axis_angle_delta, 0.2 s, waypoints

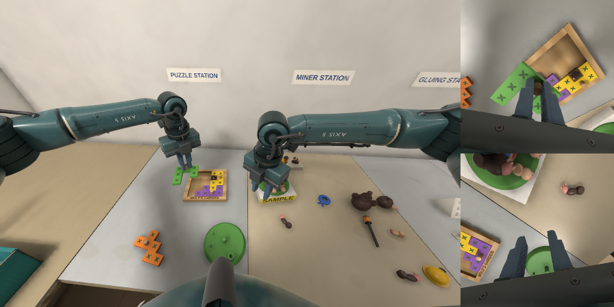R 400 -108 121, 1 -1 -100, -74 -67 0, 30. L 512 129 132, -1 0 -100, 54 -84 0, 12. Base. Camera 116 -4 488, 79 -4 -62, -5 -100 0

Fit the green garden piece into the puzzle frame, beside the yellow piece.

right position: 0.0 0.0 0.0; rotation: -0.13 0.37 -0.92 0.5
left position: 6.6 -3.1 -3.8; rotation: 0.13 -0.15 -0.98 3.6; gripper: 0.0
base: 0.0 0.0 0.0
